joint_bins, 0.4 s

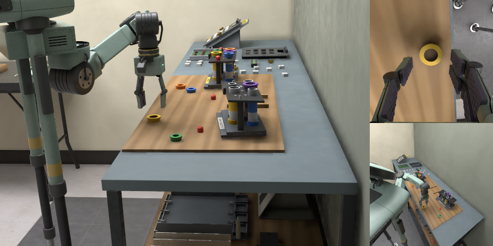R joints -34 106 61 140 58 96 22, 426 -177 72, 0 0 -100, -73 68 0, 59. Torso joints 572. Base. Camera -180 -1604 502, 43 85 -31, 89 -46 -5

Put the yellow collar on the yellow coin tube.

128 122 144 137 144 119 125 126 128 128 128 128
